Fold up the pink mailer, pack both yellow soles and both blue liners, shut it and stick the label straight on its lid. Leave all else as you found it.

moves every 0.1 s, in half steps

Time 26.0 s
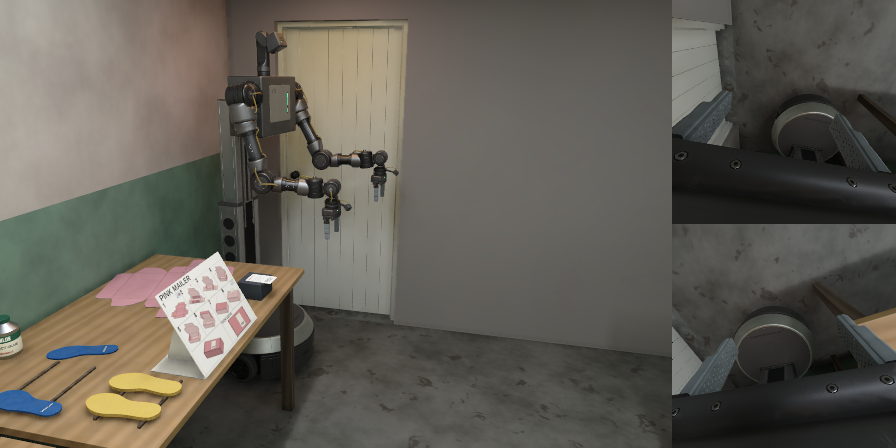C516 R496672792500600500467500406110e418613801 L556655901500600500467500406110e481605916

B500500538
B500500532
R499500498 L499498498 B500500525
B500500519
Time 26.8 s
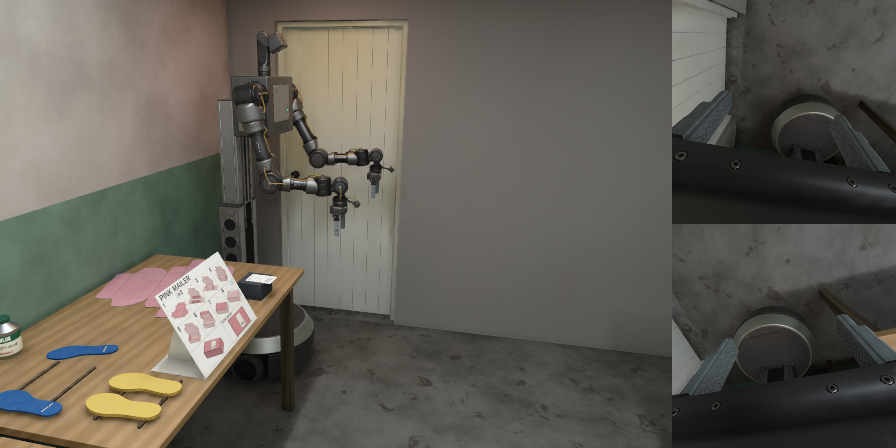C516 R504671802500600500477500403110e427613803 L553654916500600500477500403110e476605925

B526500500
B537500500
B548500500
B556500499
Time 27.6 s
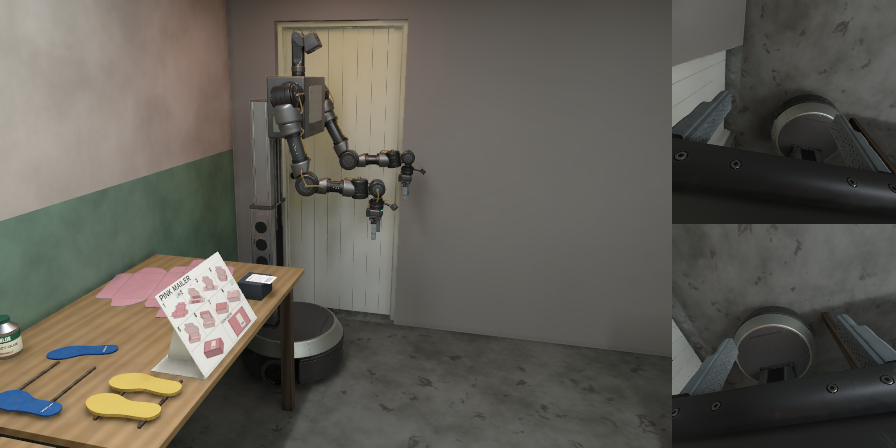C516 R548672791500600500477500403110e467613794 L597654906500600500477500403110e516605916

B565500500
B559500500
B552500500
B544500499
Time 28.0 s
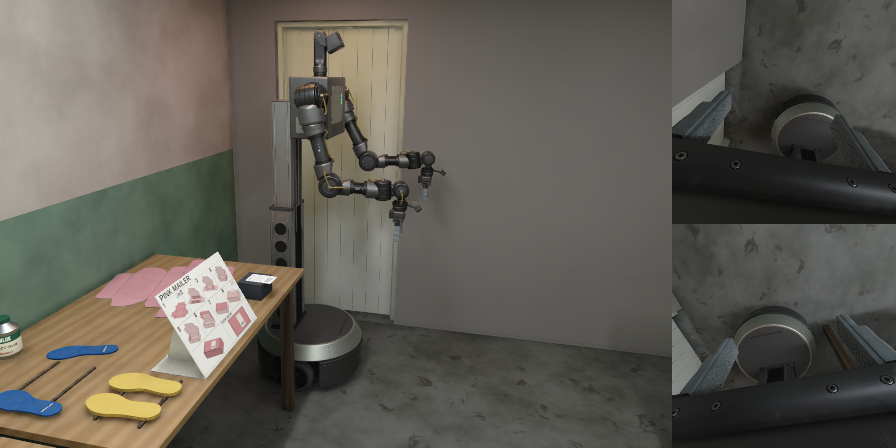C516 R570672786500600500477500403110e492613788 L619655900500600500477500403110e541605910

B534500499
B523500500
B511500500
B502500498
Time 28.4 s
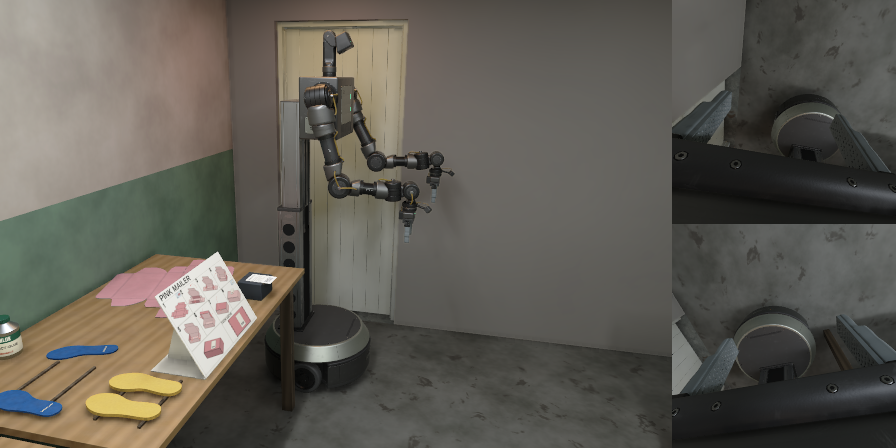C516 R580672784500600500477500403110e502613785 L629655898500600500477500403110e552605907

B499500494
B499500488
B500500482
B500500477
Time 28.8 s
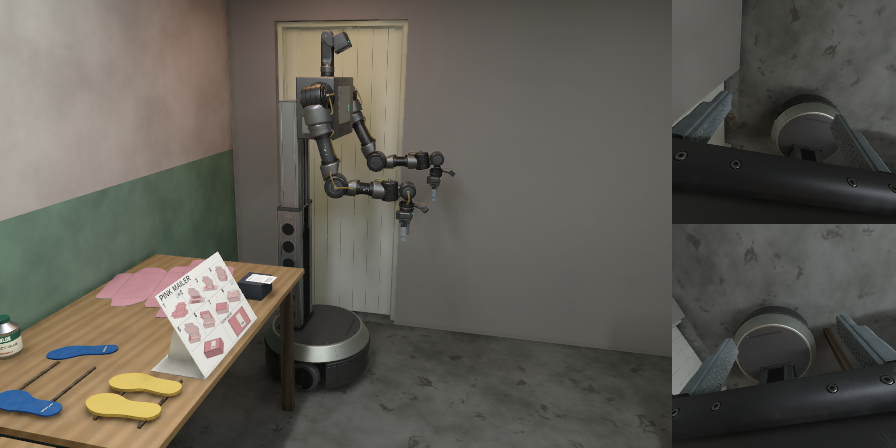C516 R577672780500600500473500404110e500613785 L630654892500600500473500404110e553605905

L502502496 B501500472
B500500467
R497498499 B500500462
B500500457
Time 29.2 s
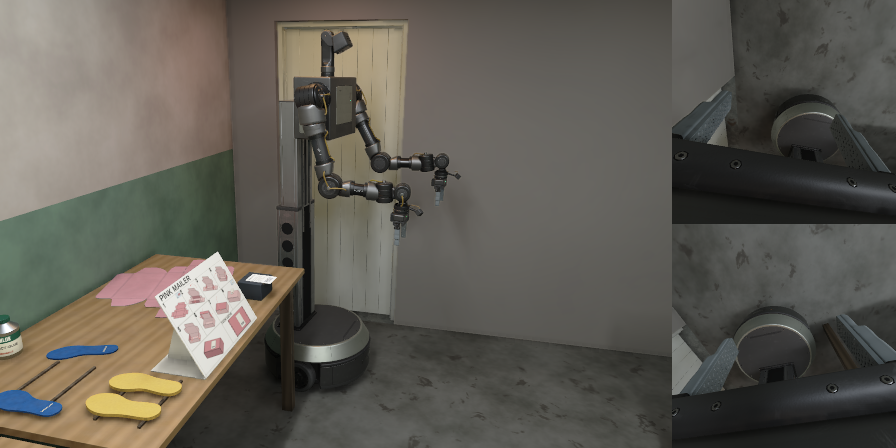C516 R569671770500600500464500407110e493613783 L633654876500600500464500407110e558605897

L499498498 B500500452
R499502498 B500500447
B500500443
B500500439
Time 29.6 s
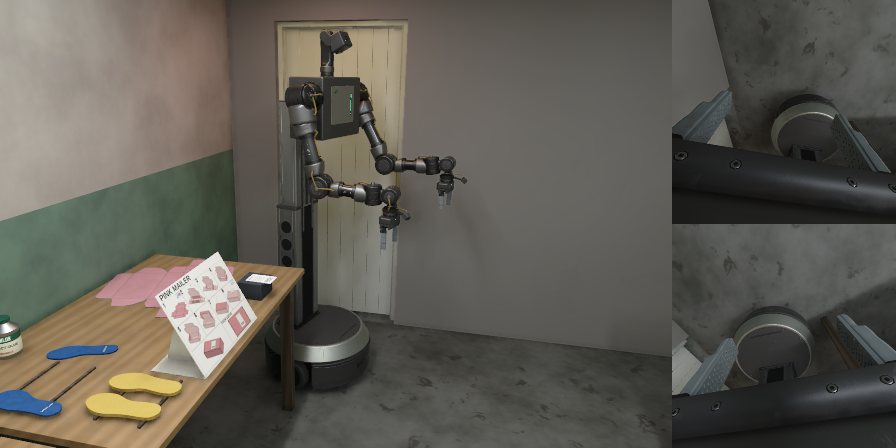C516 R555672756500600500449500414110e482613781 L635654851500600500449500414110e563605885

B500500435
L499500498 B500500431
B500500428
R499500498 B500500426
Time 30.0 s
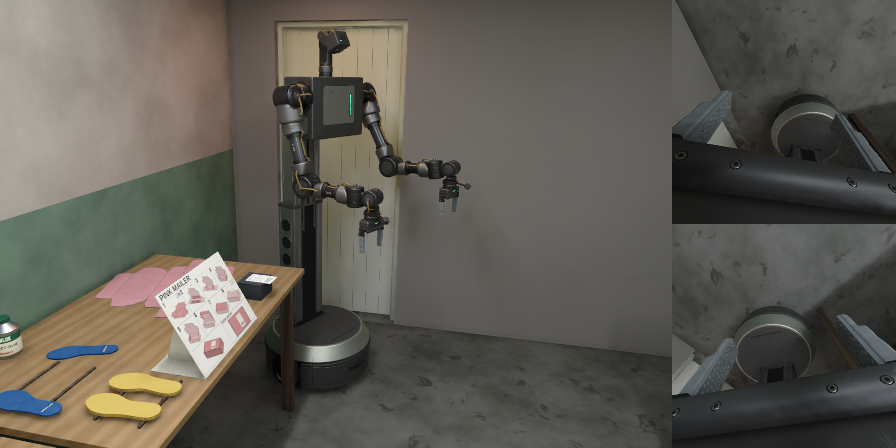C516 R533672743500600500433500426110e468613781 L631655819500600500433500426110e568605867

B500500422
B500500419
B500500417
B500500416
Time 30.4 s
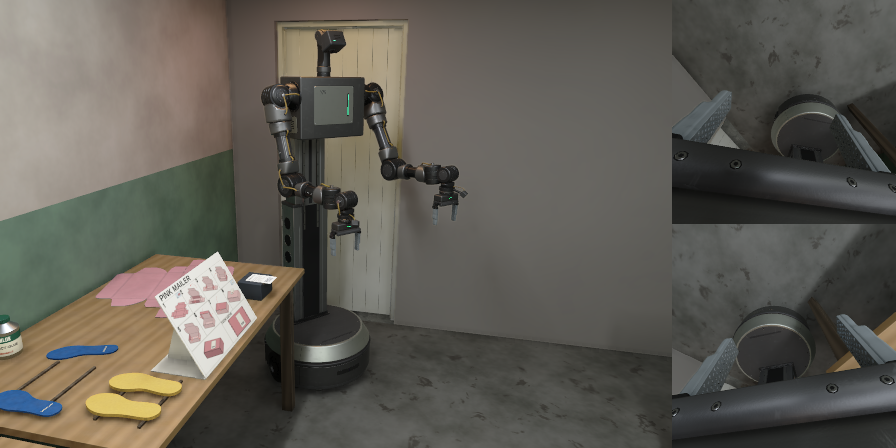C516 R506672732500600500417500444110e452613785 L619654784500600500417500444110e569605845

B500500413
B500500412
B500500410
B500500409
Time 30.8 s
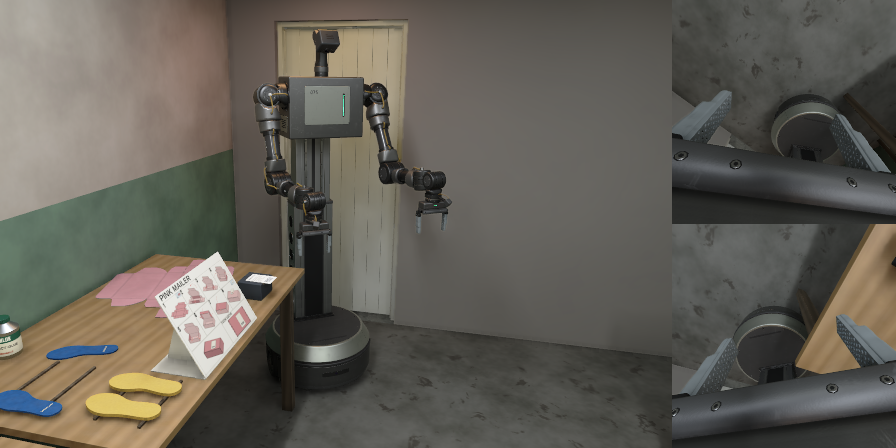C516 R473672729500600500406500467110e435613794 L596655749500600500406500467110e564605822

B500500411
B500500411
B500500411
B500500412
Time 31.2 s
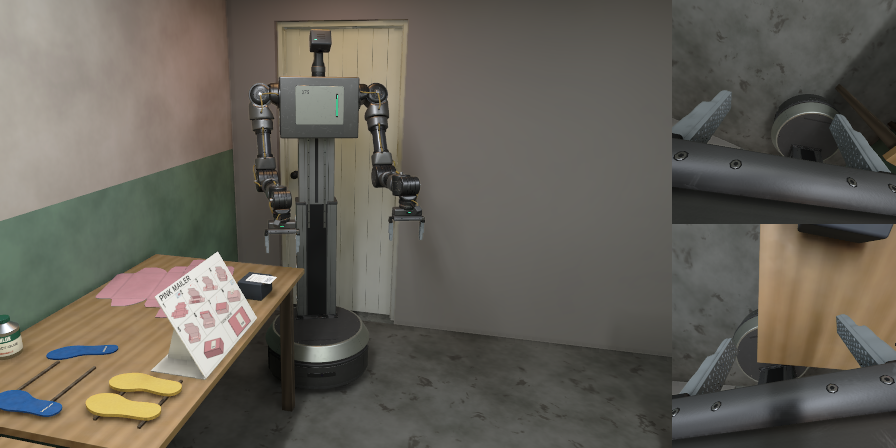C516 R442672734500600500400500492110e421613807 L565655722500600500400500492110e553605801

B500500412
B500500414
B500500415
B500500418
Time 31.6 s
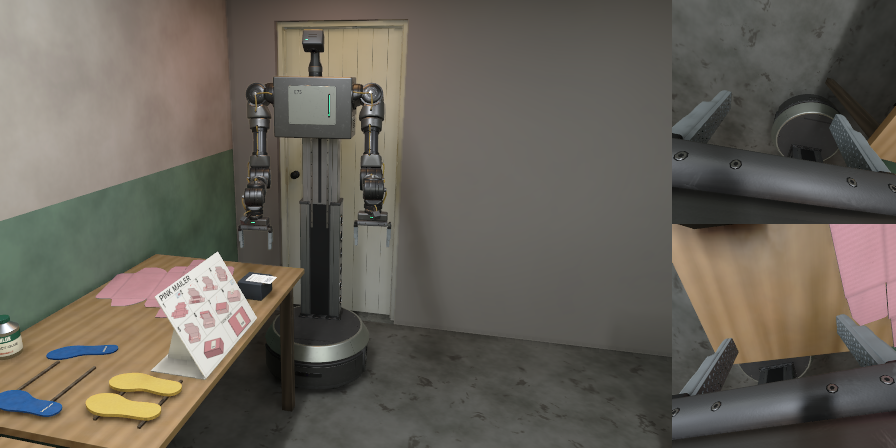C516 R413672746500600500402500517110e411613822 L530655704500600500401500517110e537605783

B500500419
B500500422
B500500425
B500500428
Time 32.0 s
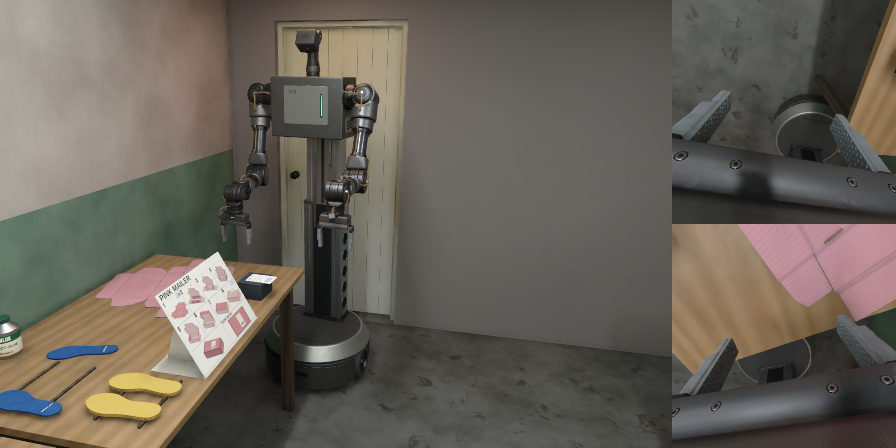C516 R391672763500600500408500539110e406613838 L495655696500600500408500539110e520605771

B500500432
B500500436
B500500440
B500500444
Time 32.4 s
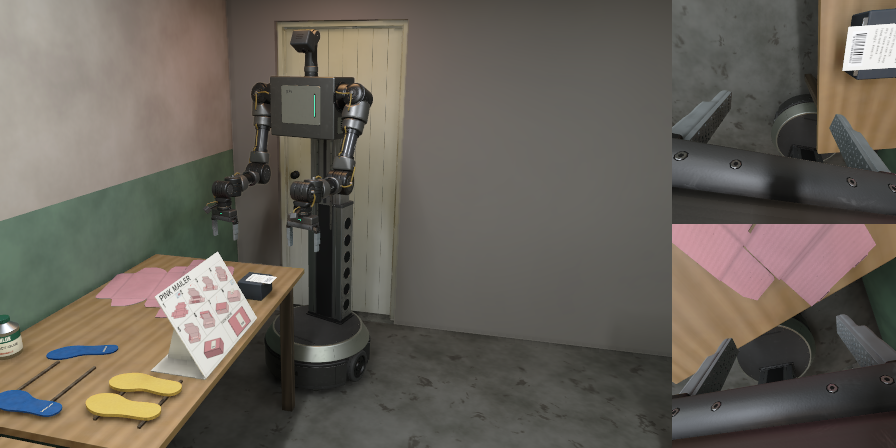C516 R376672781500600500417500555110e404613851 L466654695500600500417500555110e503605765

R502498499 B500500448
L502500499 B500500452
B500500458
B500500463
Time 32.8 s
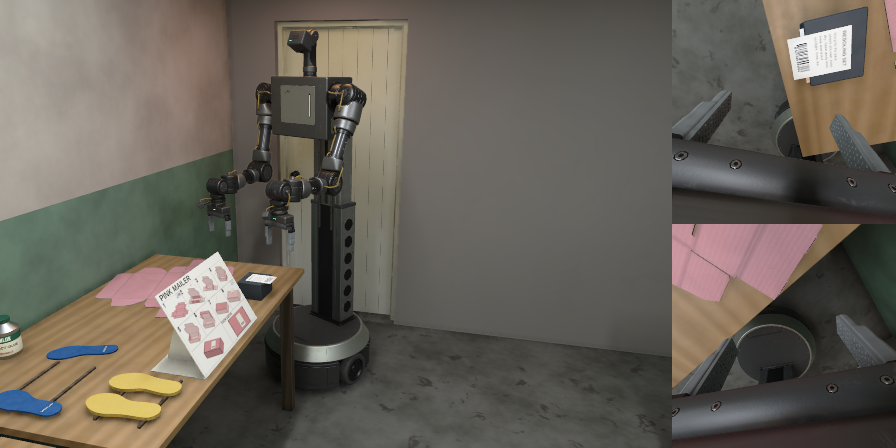C516 R367672795500600500425500566110e405613862 L445655698500600500425500566110e491605762

L503498501 B500500468
R502500499 B500500473
L503500501 B500500479
B500500484
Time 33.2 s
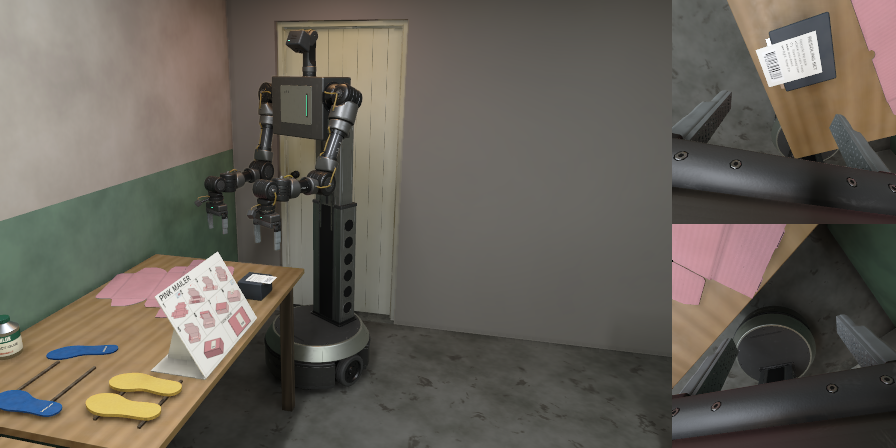C516 R364672802500600500429500571110e406613867 L435654701500600500429500571110e483605761

L502500499 B500500489
L502500499
hold
hold
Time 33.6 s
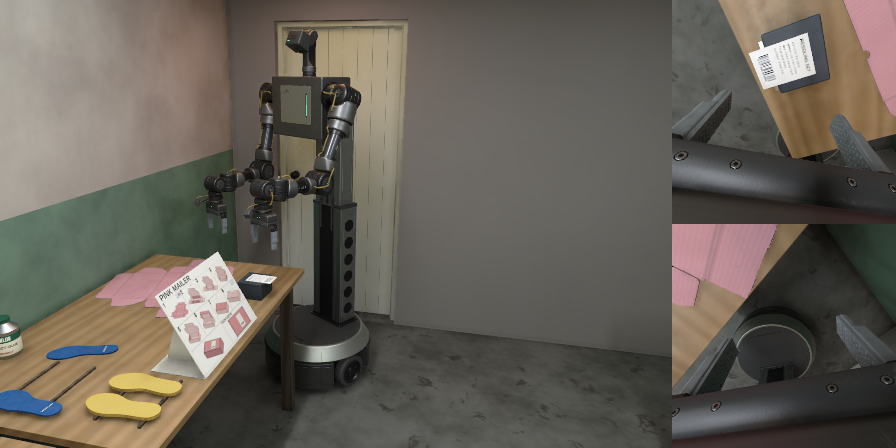C516 R363672804500600500431500572110e406613869 L432654701500600500431500572110e481605761

hold
R500500500
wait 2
R499498498
R489492486498492504500
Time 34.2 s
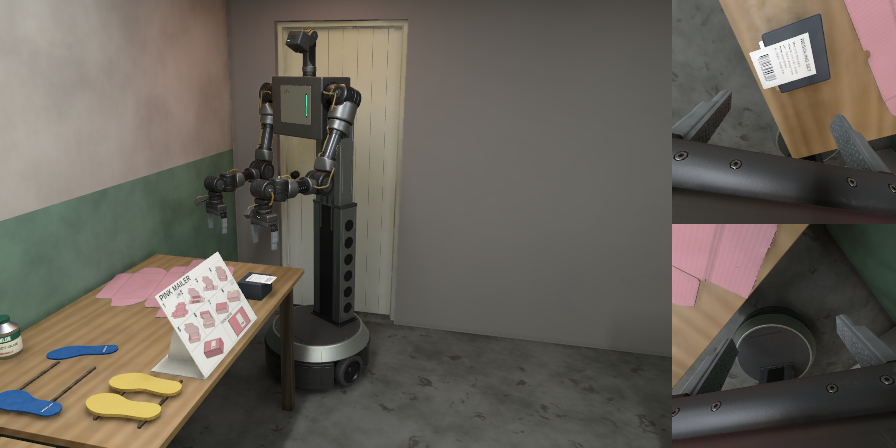C516 R363672804500600500431500572110e406613869 L432654701500600500431500572110e482605761

R470478460492478514500
R445456421485460529500
R424432385481442541500
R414408358478424552500
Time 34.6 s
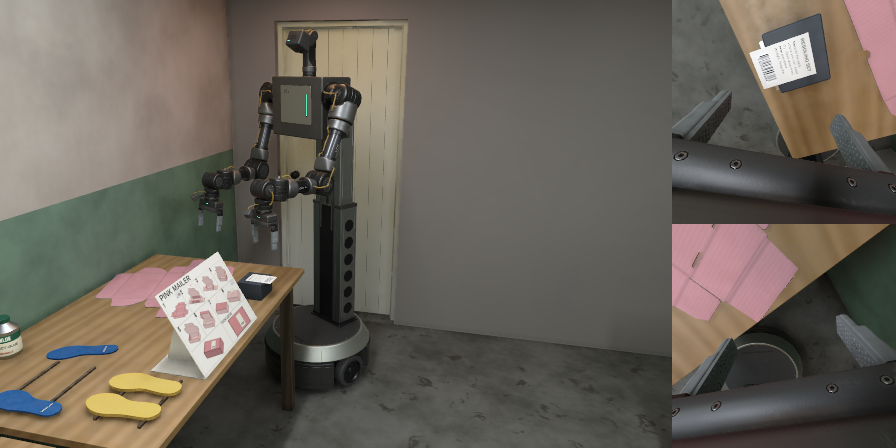C516 R354664791485598491417493555110e398610865 L432654701500600500431500572110e482605761

R416388338479408561500
R429378336482398566500
R445376346486394568500e379430466
R460384367494394565500e379420470
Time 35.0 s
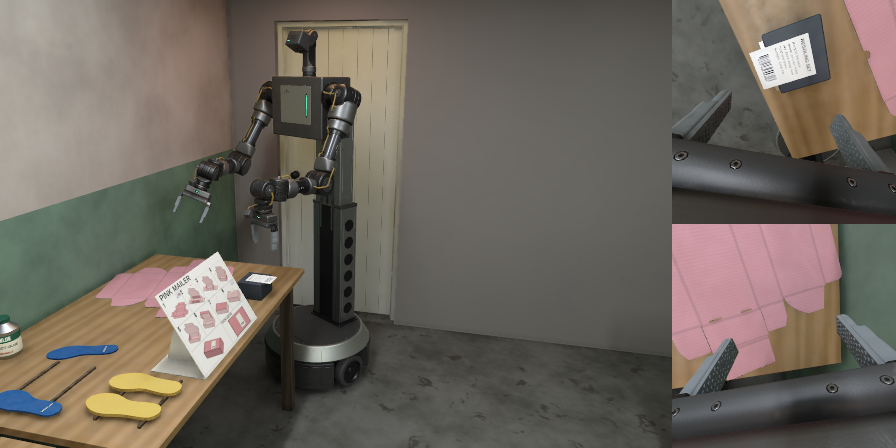C516 R341645764463587466407463507110e377600857 L432655701500600500431500572110e482605761

R474402396501400561500e386414478
R482426426508410554500e404418483
R484448456512424545500e420424489
R485464476513440535500e436434493
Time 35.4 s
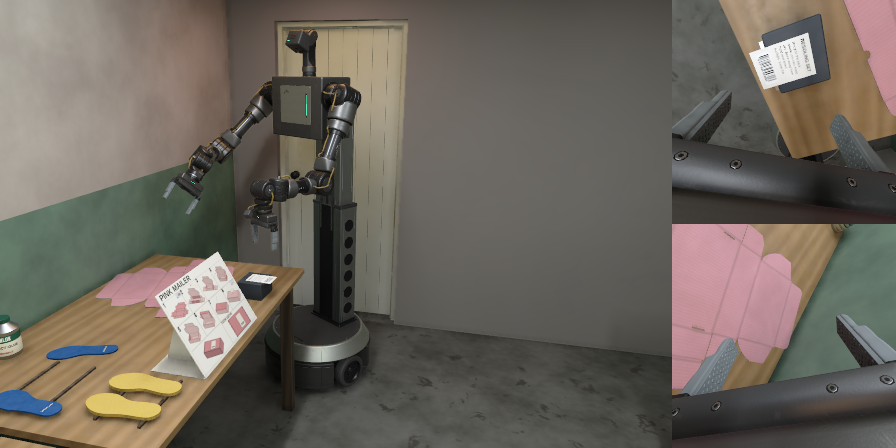C516 R335627745463572441446431451110e358584853 L432655701500600500431500572110e482605761

R487478491512456526500e454450498
R492488498507474515500e474470500
R497496499503488505500
hold
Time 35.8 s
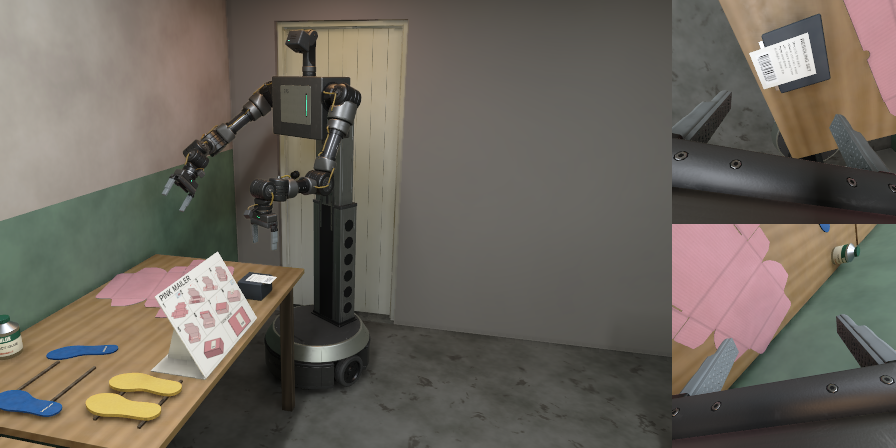C516 R334624743467571437467429438110e351577853 L432654701500600500431500572110e482605761

R500500500
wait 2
L499498498
L496496493496498500500
L488492481489498502500
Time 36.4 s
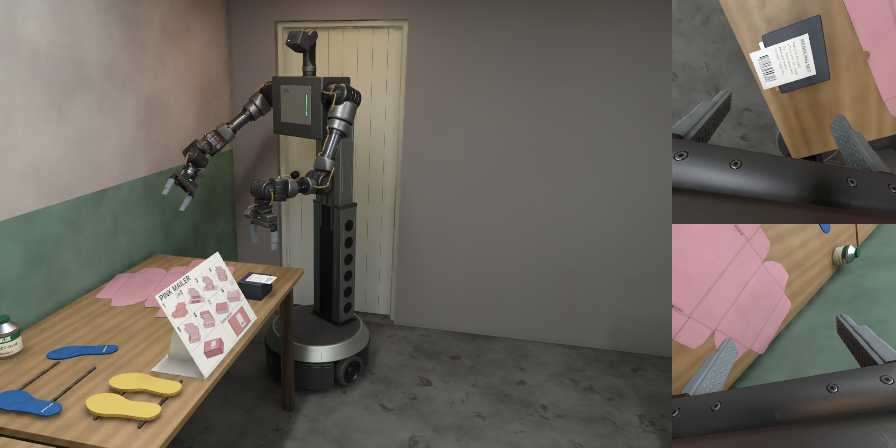C516 R334624743467571437467429438110e351577853 L432654701500600499430500572110e482605761

L480484468483496504500
L468476454475492506500
L457468444469490510500
L445460440464490514500e510488463
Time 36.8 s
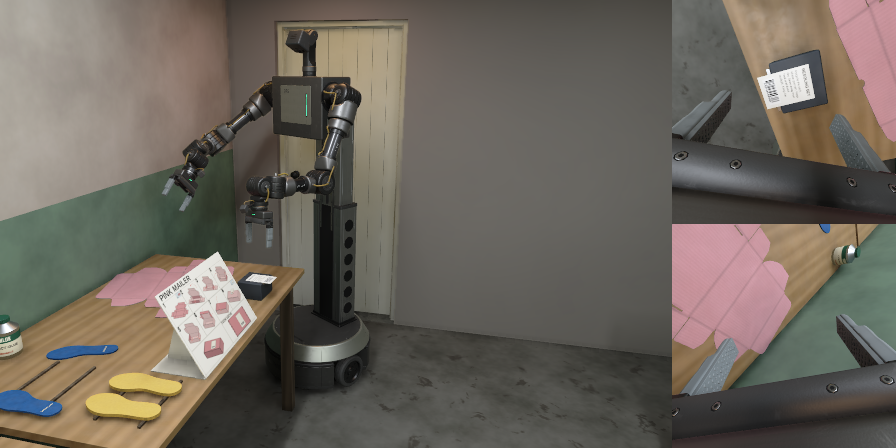C516 R334624743467571437467429438110e351577853 L426650693497599484427508568110e482604757

L434454438461492520500e513484456
R500498500 L424448440459492526500e516480450
L416444447462494534500e517476449
L412446461467498538500e518474446
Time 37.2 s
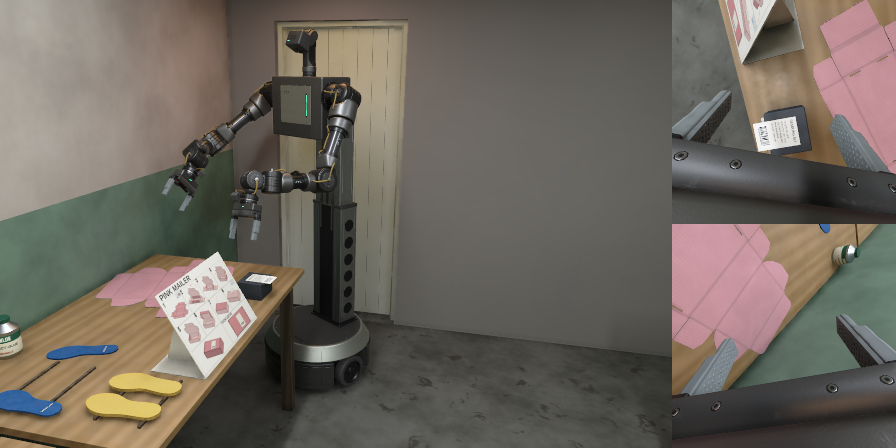C516 R334624743467571437467429438110e351577853 L412641681484590459422514561110e485600747

L406448479476502544500e521470444
L404456497485504547500e518466443
L402464517495508548500e514462444
L404472535507510548500e508458445
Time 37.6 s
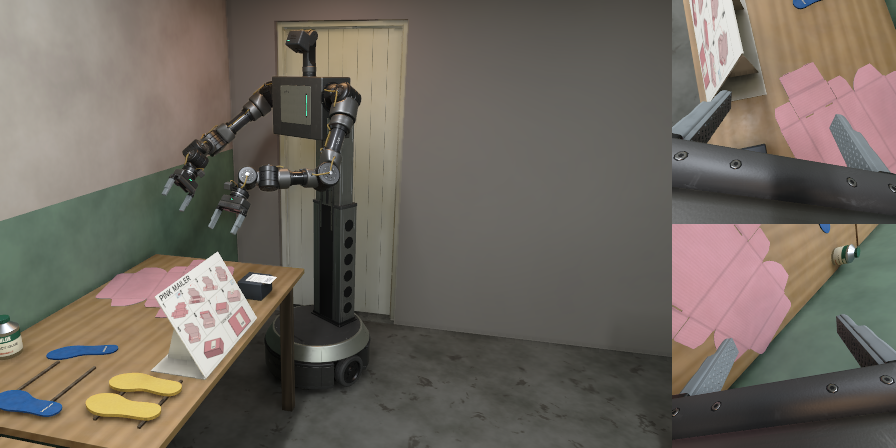C516 R334624743467571437467429438110e351577853 L394632679459576449421499561110e488593736

L406476553518512548500e502454447
L413480565531512544500e494448449
L420484572542512540500e483444451
L434486571548510531500e477444456
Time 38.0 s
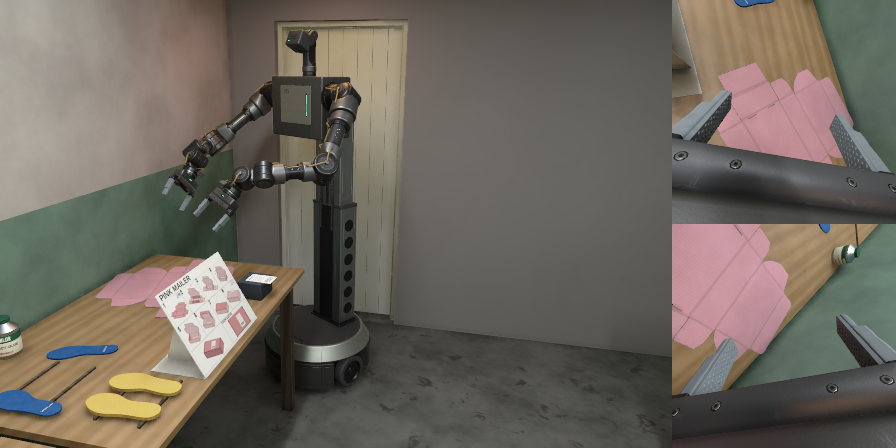C516 R333624743467571437467429438110e351577853 L378628690435568464430466563110e487584727

L442486570553508523500e471442459
L457486563553506516500e472442463
L473486555553502509500e474442467
L486488549552500503500e476444470
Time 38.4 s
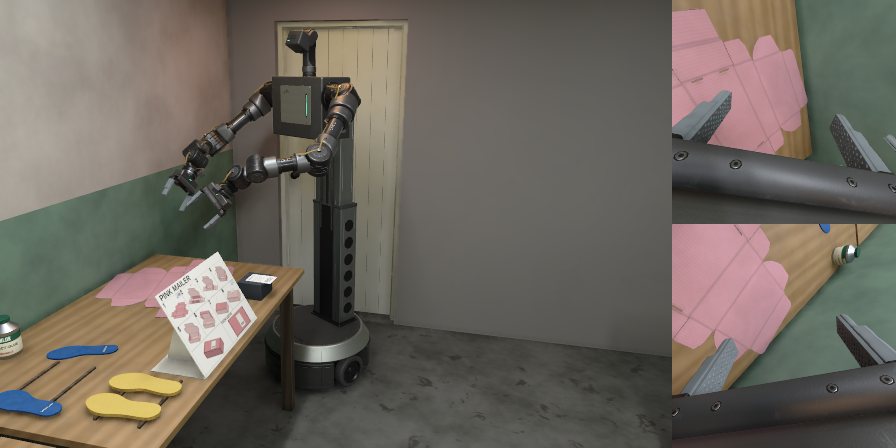C516 R333624743467571437467429438110e351577853 L369626702426567490438439549110e482573720

L497490540548498498500e478448473
L505494530543498494500e482452479
L510496520539496490500e485460484
L511494514531496490500e487466487
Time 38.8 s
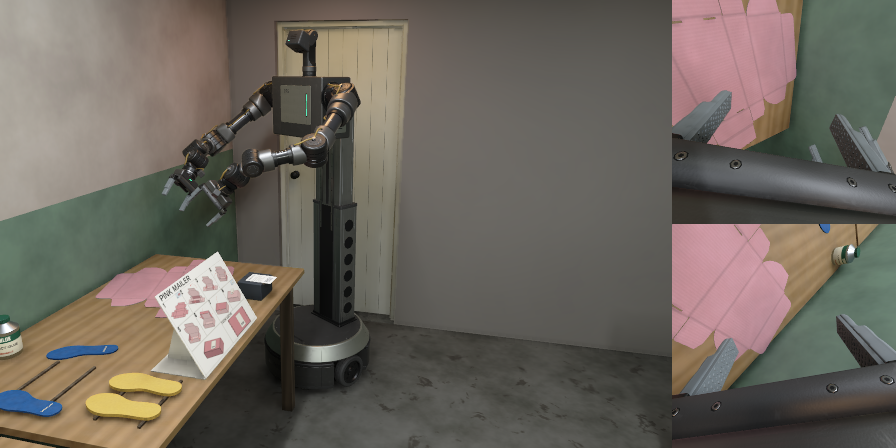C516 R334624743467571437467429438110e351577853 L369625709428569508435429528110e478564715

L509496511525496491500e491472489
L507496507517496494500e496480493
L505498504510498496500e497488495
hold
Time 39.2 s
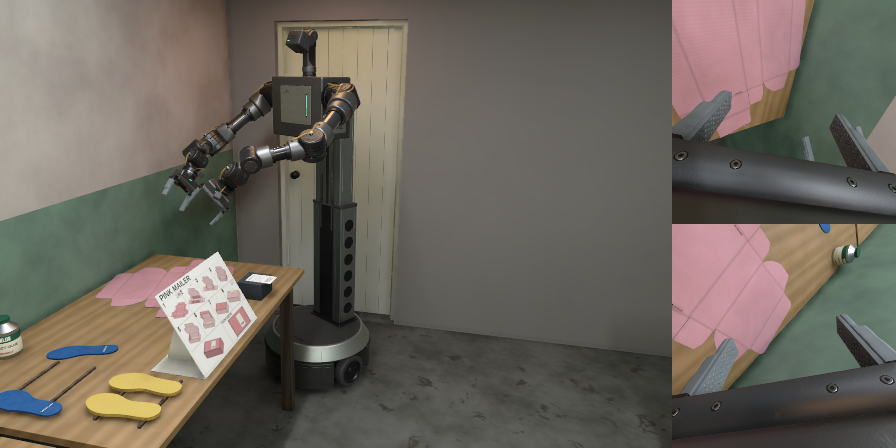C516 R334624743467571437467429438110e351577853 L370624710431571516431429516110e477560714

hold
hold
hold
R500506500 L501506502
R500516500e500512500 L501516502e500516500
